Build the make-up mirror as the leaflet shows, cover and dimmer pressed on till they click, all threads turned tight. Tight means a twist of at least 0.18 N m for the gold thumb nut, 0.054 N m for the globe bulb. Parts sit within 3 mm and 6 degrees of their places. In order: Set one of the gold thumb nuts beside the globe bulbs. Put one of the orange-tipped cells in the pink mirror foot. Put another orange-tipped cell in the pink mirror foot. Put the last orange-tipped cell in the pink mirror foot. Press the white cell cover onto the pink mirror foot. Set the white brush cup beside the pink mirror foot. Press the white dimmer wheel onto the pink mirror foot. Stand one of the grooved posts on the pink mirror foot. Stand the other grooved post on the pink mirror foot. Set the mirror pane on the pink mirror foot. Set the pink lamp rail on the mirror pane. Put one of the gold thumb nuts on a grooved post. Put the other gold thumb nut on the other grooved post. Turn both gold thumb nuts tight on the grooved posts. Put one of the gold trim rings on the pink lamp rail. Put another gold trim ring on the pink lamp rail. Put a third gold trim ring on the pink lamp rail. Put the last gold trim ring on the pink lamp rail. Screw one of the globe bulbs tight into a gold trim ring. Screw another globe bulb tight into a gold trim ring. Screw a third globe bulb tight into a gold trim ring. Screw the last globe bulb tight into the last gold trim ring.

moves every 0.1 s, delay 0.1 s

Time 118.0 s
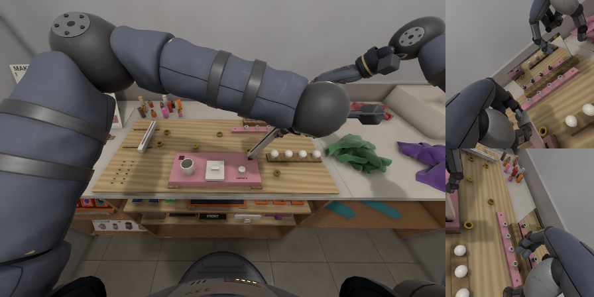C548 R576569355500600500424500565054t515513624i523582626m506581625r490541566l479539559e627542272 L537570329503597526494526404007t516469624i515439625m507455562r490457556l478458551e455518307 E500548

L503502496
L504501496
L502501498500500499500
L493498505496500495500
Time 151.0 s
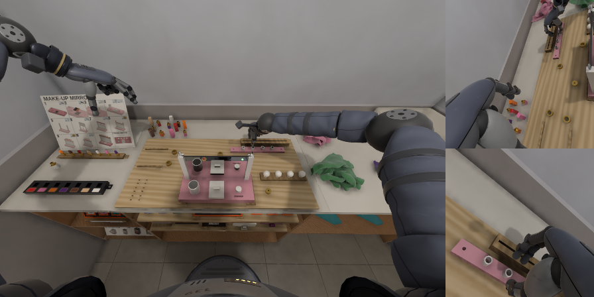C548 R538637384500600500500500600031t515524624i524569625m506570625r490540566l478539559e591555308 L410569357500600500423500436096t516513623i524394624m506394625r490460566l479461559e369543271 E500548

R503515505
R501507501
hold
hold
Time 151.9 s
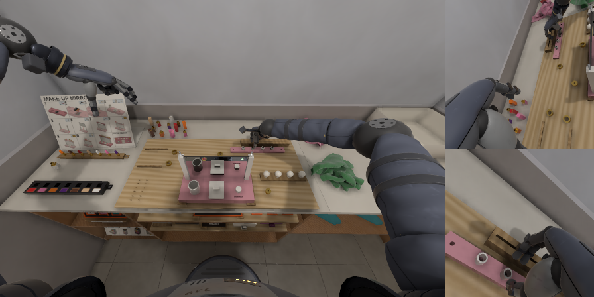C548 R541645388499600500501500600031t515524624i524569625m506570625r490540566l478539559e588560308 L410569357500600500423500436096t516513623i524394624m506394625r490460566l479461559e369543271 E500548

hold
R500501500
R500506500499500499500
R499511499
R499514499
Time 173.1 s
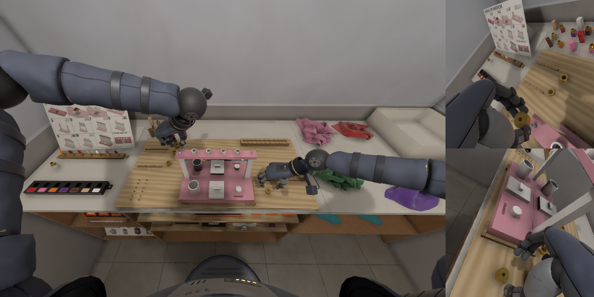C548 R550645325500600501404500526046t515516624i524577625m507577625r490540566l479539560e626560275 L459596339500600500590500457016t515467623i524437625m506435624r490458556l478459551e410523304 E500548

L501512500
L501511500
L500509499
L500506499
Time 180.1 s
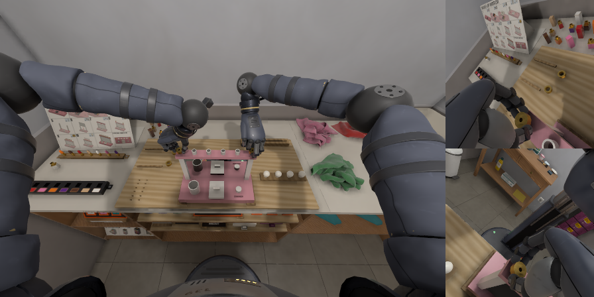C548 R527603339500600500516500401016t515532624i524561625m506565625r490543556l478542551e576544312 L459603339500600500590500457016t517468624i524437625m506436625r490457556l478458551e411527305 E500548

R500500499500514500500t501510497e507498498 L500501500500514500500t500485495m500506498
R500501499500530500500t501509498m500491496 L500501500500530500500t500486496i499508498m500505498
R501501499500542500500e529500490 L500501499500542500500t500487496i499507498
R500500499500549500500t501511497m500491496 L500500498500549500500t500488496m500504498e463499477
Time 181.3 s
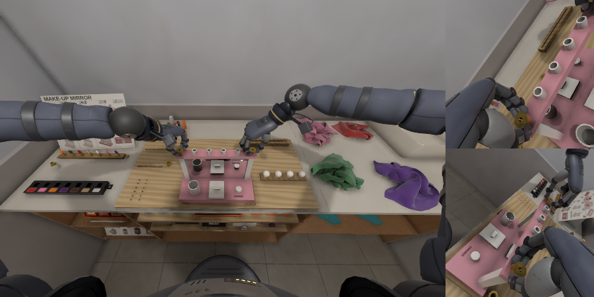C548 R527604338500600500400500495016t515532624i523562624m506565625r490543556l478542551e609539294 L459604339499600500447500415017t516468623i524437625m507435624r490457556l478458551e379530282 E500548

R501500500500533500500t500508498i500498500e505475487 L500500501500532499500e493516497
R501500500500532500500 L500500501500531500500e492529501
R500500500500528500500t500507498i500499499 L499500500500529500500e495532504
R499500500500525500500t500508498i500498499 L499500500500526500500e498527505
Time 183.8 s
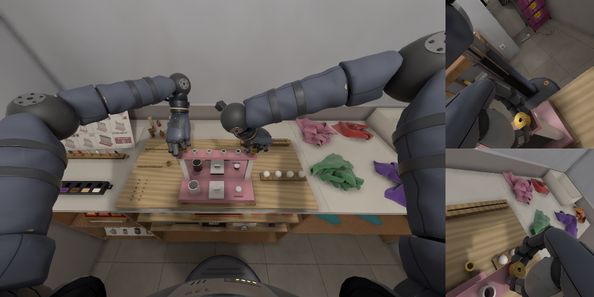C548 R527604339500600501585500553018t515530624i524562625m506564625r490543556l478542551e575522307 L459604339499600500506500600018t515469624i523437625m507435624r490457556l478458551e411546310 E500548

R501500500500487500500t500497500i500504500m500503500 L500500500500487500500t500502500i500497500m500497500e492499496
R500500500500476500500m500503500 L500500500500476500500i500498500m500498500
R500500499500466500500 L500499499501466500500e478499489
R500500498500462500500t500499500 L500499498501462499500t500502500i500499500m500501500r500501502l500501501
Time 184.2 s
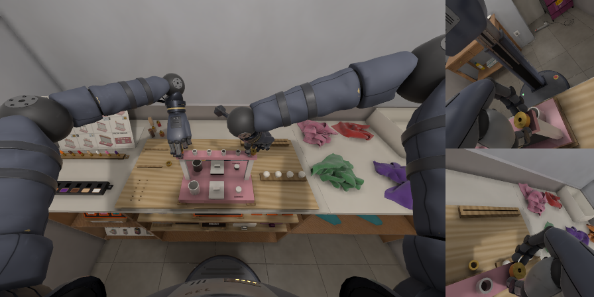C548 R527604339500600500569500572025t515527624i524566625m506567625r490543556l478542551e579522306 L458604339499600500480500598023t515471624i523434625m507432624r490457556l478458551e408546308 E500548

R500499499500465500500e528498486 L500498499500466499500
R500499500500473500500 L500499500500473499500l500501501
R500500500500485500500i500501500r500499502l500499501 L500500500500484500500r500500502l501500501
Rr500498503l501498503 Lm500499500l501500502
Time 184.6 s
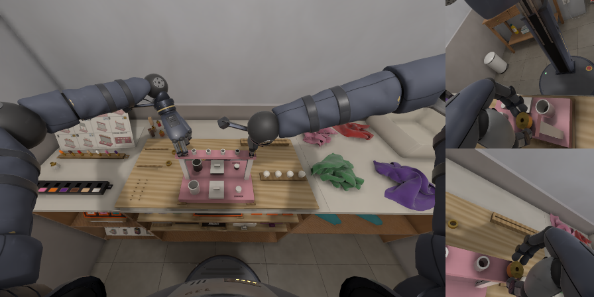C548 R527604339500600500530500595026t515526624i524566625m506568625r490543556l478542551e590521301 L458603339500600500439500579025t514473624i523433625m507433624r490458557l478460552e397546303 E500548

Ri500501500r500497503l501498503 Lr500500502
Ri500501500r500498503l501498503
R501500499500498500500r500500502l500500502 L500500500500498500500l500500501
R501500499500485500500r500500502 L500500499500485500500e489498492
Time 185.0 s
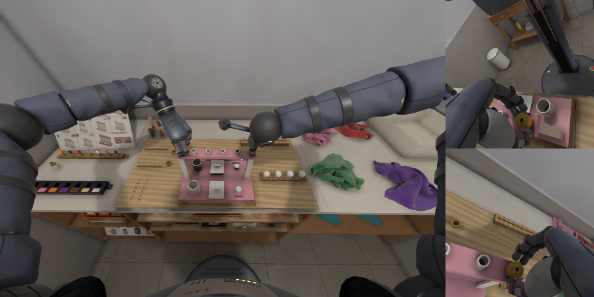C548 R527604338500600500527500596027t515526624i524567625m506568625r490540561l479539555e592521300 L459604339499600500436500577025t515473624i524433625m507432624r490458560l478460554e396547302 E500548

R500500500500470500500r500500502l500500501 L500500499500470500500i500499500r500501501l500500502
R501500499500457500500r500500502l501500502e535505479 L500499499501458500500t500501501m500500501r500501503l501501502e470494473
R501500498500452500500r500500502 L500499499501452500500i500499501r500502503l501502503
R501499499501456501500i500501500r500500502l500500502e526501479 L500499499500456499500r500501503l501501503
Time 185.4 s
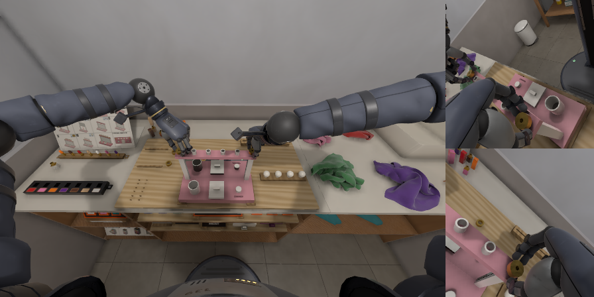C548 R527604338501600500480501598027t515526624i524567625m506568625r490540563l479539557e601523294 L458604339499600500408499540027t514474624i524433625m507432625r490459562l479460556e388546296 E500548

R501500500500463501500r500500502l500500502e512493485 L500500499500463499500t501501500r500500502l500500502
R500500501500467500500r500500502 L500500500501467499500r500500502
R500500501500469500500 L500500500500469499500r500500502l500500501e489486483
R501499501500472500500t500499500e509513498 L500499500500472500500
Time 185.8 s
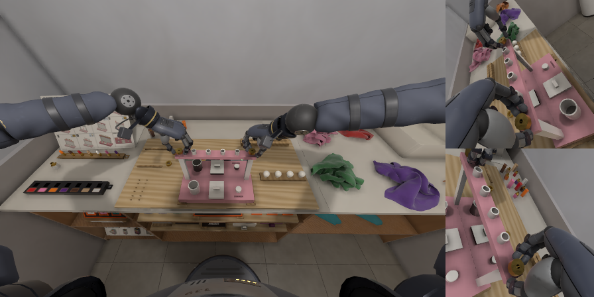C548 R527604338500600500432501574027t515526624i524568625m506568625r490540565l478539559e608521288 L459604339500600500401500486028t515475624i524432626m507432625r490460565l478461558e379543286 E500548

R501499501501473500500e515531501 L501499500500473500500
R502501500500473501500e515540503 L501500499500473500500
R501501500500471501500e512543504 L501500499500472500500
R500500499500470500500e506544507 L500500500500470500500
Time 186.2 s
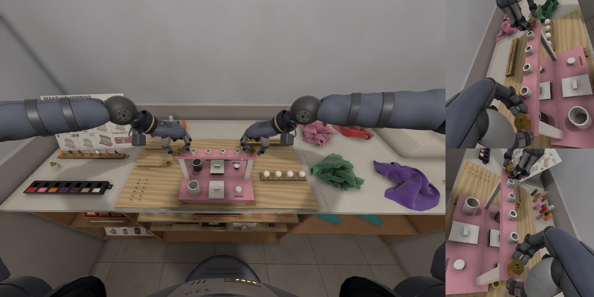C548 R527604339500600500409500542028t515525624i524569625m506568625r490540566l479539559e612531288 L458604339500600500414500448028t515475624i524432626m507432625r490460566l479461559e377535281 E500548

R500500499500469500500 L500500500500469500500e500500500
R501500500500466500500 L501500500500467500500e498516504
R500500501501461500500 L500501501500461500500e500525510
R499500501501457500500 L500500502500456500500e507523518
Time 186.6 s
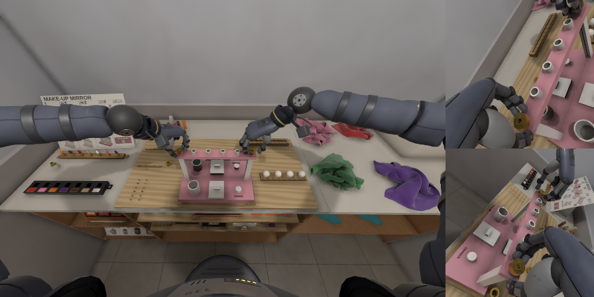C548 R527604338500600500400500494029t515525624i524569625m506568625r490540566l479539559e612545292 L459604338499600500447499415028t515475624i524432626m507432625r490460566l479461559e377535281 E500548

R500500501500453500500 L500499502501451500500
R501500501500449499500 L501499501501448500500
R501501501500447499500 L502500501500447500500e539492537
R500501501500446500500e455497524 L501500501500446500500e545487536
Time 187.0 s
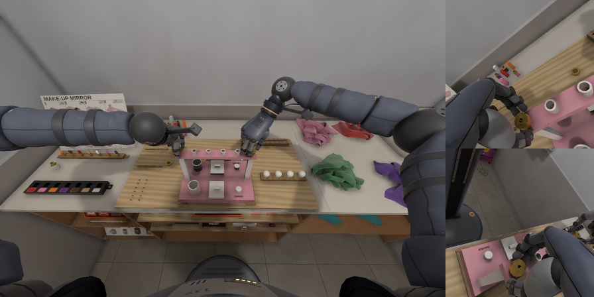C548 R527604339500600500435500424029t515525624i524569625m506568625r490540566l479539559e595550305 L459604339501600500526500403028t515475624i524432626m507432625r490460566l479461559e388540295 E500548

R500500500500446500500 L500499501500446501500
R500499500501448499500e460494516 L500500500499447501500e547487527
R499500500501455499500e467489511 L501501499499454501500e541477518
R500500500501464499500e474481506 L500499500500464501500e533478511
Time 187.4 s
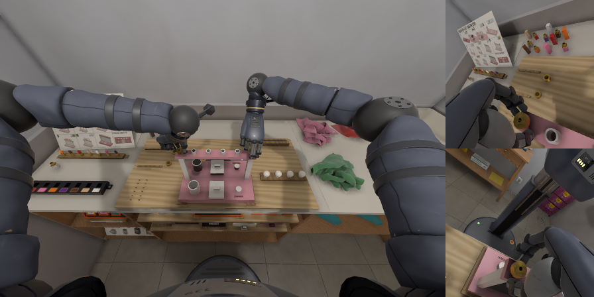C548 R527604339499600500496500400029t515525624i524569625m506568625r490540566l479539559e583549311 L459604339500600500581500441028t515475624i524432626m507432625r490460566l479461559e402536304 E500548

R501500500500479499500 L500499499500478500500
R500499500500492499500 Le508495502
L500500500499499500500
R500500500 L500500501
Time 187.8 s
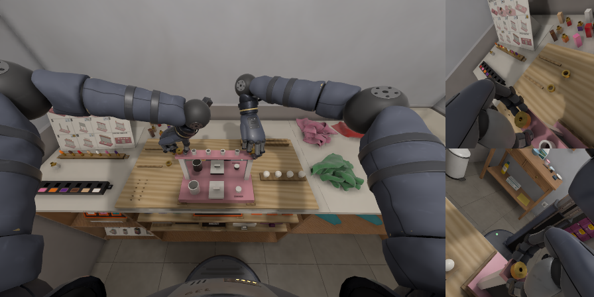C548 R527604339500600500523500403029t515525624i524569625m506568625r490540566l479539559e575545313 L459604339500600501593500464028t515475624i524432626m507432625r490460566l479461559e411531307 E500548

Rt500503500i500498500m500497500 Lt500496500i500504500m500504500
R499500499t500504500i500497500m500495500 L499500499t500495500i500506500m500505500
R497500498t500504500i500497500 L498500499t500495500i500506500m500506500
Rt500504500i500496500m500495500 Lt500498500
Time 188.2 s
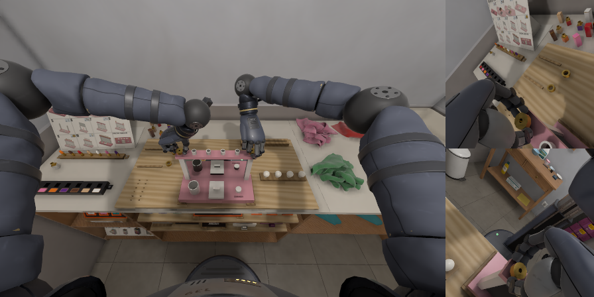C548 R527604339500600500522500403023t515528624i524566625m506565625r490540566l479539559e575544313 L459604339500600500593500464021t515472625i524436626m507435626r490460566l479461559e411530307 E500548

R499500500500501500500t500499500m500501500 L499500500500501500500t500495499i500503499m500502499
Ri500496500 Lt501489497i499504498m499504498r500499498l500499498
R500500500500504500500t500503499i500501500m500497499 L500500500500503500500t501484495i499506497m499505497r500500497l501500497
R500500500500515500500t500509498i499499499m500493498r500501499l500500499e508498497 L500500500500515500500t501486496r500500497l501499497
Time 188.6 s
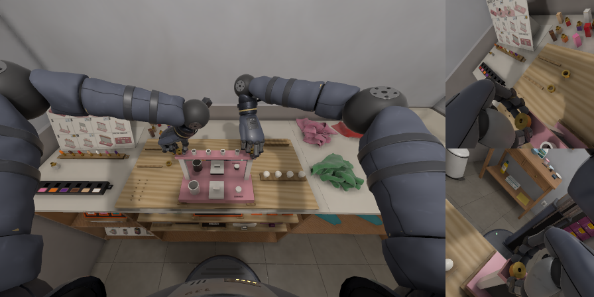C548 R526604339500600500521500402022t515527624i524562625m506566626r490540566l479539559e575545313 L459604339500600500593500463018t515470624i524437625m506437625r490460565l478461558e411530307 E500548

R500500500500529500500t501511498i499498499r500500497l501500497 L499499500500529500500t501486496i499508498m500507497r500500497l501499498
R500499499501541500500e528500491 L499499499500541500500r500500497l500500498e471495483
R500499499501548500500t501510498m499494498r500500497l501501497 L500499499500548500500r500500497l500500498
R500499499500551501500t501511497i499496499m499493497r500500497e541498483 L500499499500551500500e460500473
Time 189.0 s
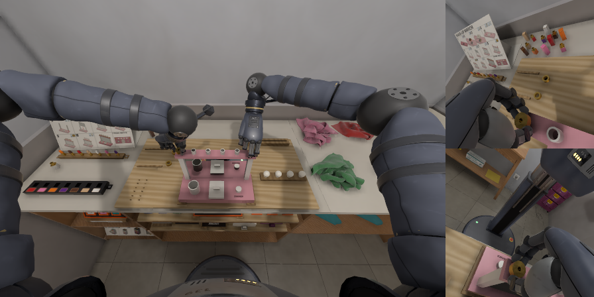C548 R526604339500600501474501403019t515530624i523563625m507564625r490540563l479539556e582544311 L458604339500600500566500425017t517469624i524438625m506437625r490460561l479460555e404529302 E500548

R500500499500552501500t501512497i499495499m500492497r500500497l500500498 L500499499500552500500t499487496r500499497l500499498
R500500499500552501500m500492497r500500497l500500498e542494475 L500499499500553500500e458507466
R500499499500552501500t502512496l500500498 L500499500500552499500
R500499499500548500500r500501497l500501498 L499499500500547499500r500499498l500499498e472507471
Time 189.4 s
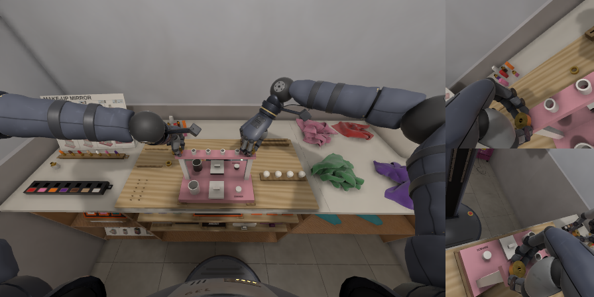C548 R526604339500600500415500448018t515531624i523563625m506563625r490540559l479540554e599543302 L459604339499600499495499400017t516469624i524438625m506437625r490459558l478459553e386531290 E500548

R500499500500542500500 L499500500500542499500e483499478
R500499500500538501500e518482480 L500500500500539499500
R500499500500536501500i499494498r499501499l500501499 L500499501500536499500t498487496r499498499
R500499500501534500500 L499499501500533500500e494510497
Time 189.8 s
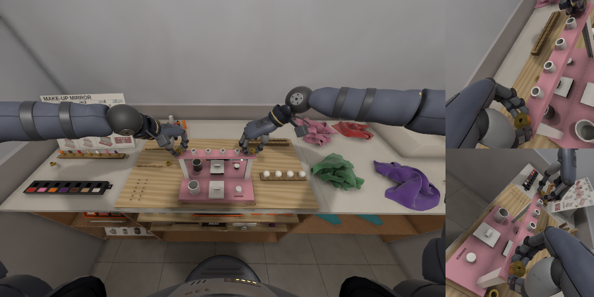C548 R526604338500600500400500507018t516531624i523563625m506563625r490541557l478541552e610537293 L459604339499600500438499421017t516469624i524438625m506437625r490458556l478458551e378531281 E500548

R499499500501532500500 L499499501501532500500e494522501
R499499500500527500500t500508498i500497499m500495498r500502499e489462493 L500499500501528499500e495527503
R499499500499523500500 L500499500500524499500e497526504
R500499500500522500500 L499499500500521500500
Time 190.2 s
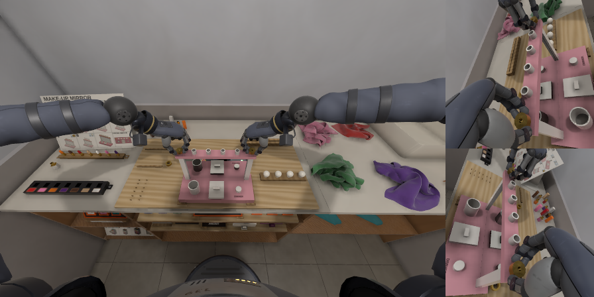C548 R526604339500600500412500548018t515530624i524563625m506563625r490543556l478542551e609524288 L459604339500600500411500454017t516469624i524438625m506437625r490457556l478458551e376539281 E500548

R500499500500521500500e474463497 L500499500500521500500
R500500499499521500500e484481499 L500499499500521500500
R500500499499525500500e503506502 L500499499500525500500
R500500500500529500500e514525506 L501499500501529501500
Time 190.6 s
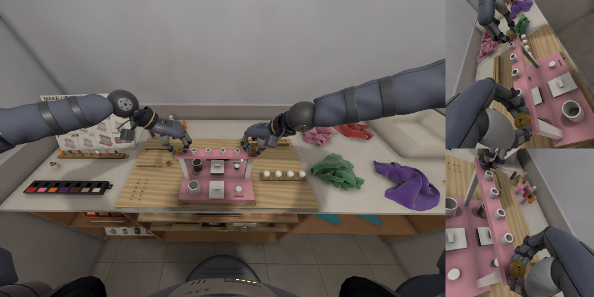C548 R526604338500600499435501576018t515530624i524563625m506563625r490543556l478542551e602512288 L459604339500600500401500489017t516469624i524438625m506437625r490457556l478458551e378545285 E500548

R501499502501532500500e513532510 L502499501500531501500
R501499502501538500500t501510497m500494498e502526515 L501499500500537500500
R500499501500546500500t502511497i499496499 L500500500500545500500
R499499500500551500500t502512497m500493498 L499500500500550500500
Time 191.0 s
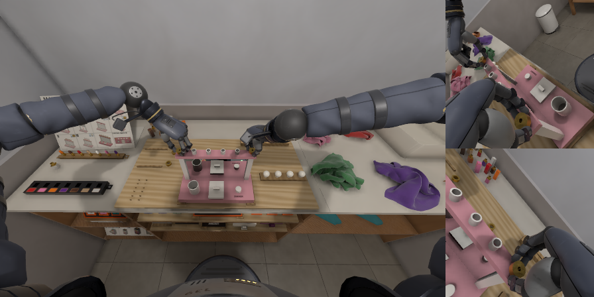C548 R526604339500600500485500599018t515530624i524563625m506563625r490543556l478542551e601522294 L458604339500600500410500543017t516469624i524438625m506437625r490457556l478458551e386548294 E500548

R499499500500552500500t502512497i499495499m499492497e456495525 L499499500500552500500e538502531
R500499500500552500500 L500499500500553501500
R501499500500553500500e454498521 L501499499500553501500e539497524
R501499499500548499500i499495498m500493497 L501499499500547501500
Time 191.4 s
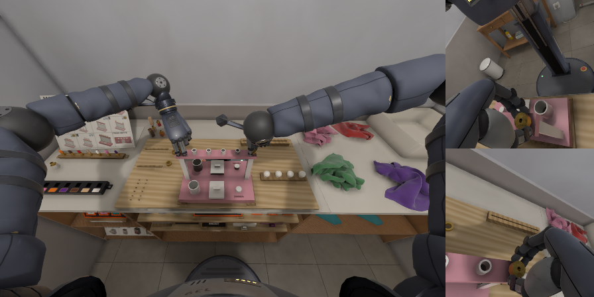C548 R526604339499600500550500587018t515530624i524563625m506563625r490543556l478542551e589522301 L459604339501600500456500590017t516469624i524438625m506437625r490457556l478458551e399549303 E500548

R500499499500539499500 L500499500501539501500e526488512
R500499499499525500500 L499499500501525501500
R500499499499511500500 L499499499500511501500e508492503
hold
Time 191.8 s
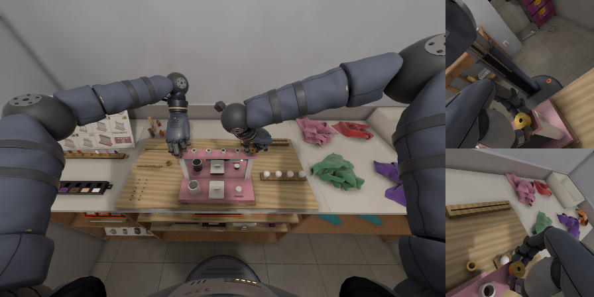C548 R526604339499600500585500553018t515530624i524563625m506563625r490543556l478542551e576523307 L458604339500600500504500600017t516469624i524438625m506437625r490457556l478458551e410546309 E500548

hold
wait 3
R501498500
hold
Rt500510497i499496499m500494498
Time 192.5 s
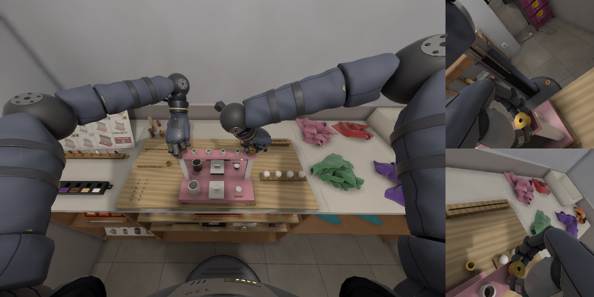C548 R526604339500600500585500553018t515530624i524563625m506563625r490543556l478542551e576523307 L458604339500600500504500600017t515469624i524438625m506437625r490457556l478458551e410546309 E500548

R500498499t500508498i499497499m500495498
hold
Rt500506499i500498500m500497499 Lt499491497i499506498m500505498
Rt500502500i500499500m500499500 Lt500497500i500502500m500501500
Rt500499500i500501500m500501500 Lt500501500i500499500m500499500
R500499499500499500500t500498500i500502500m500502500 L501499500500499500500t500502500i500497500m500498500
R500499499500495500500t500497500i500504500m500503500 L501499500500495500500t500503500i500496500m500496500
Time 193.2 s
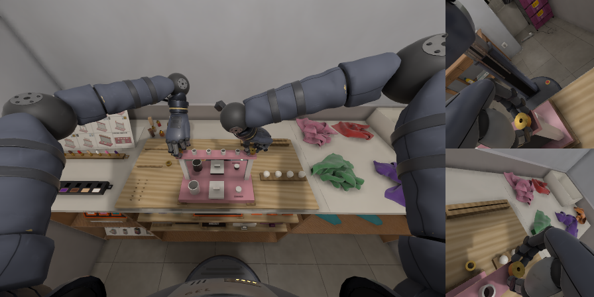C548 R526604339500600500585500553021t515528625i524564625m506564626r490543556l478542551e576523307 L458604339500600500503500600020t516471624i525437626m506436625r490457556l478458551e410546309 E500548

R500500500500482500500i500503500 L500500500500482500500t500503500
R500501500500468500500i500501500e520494490 L500500499501468500500t500502500i500496500r500501501l500500501e479501491
R500500499500457500500m500502500r500499501l500500501 L500500499501457500500m500499500r500502504l500501504
R500499498500451500500e540498482 L500499499500451500500i499498500l500501503e465499480
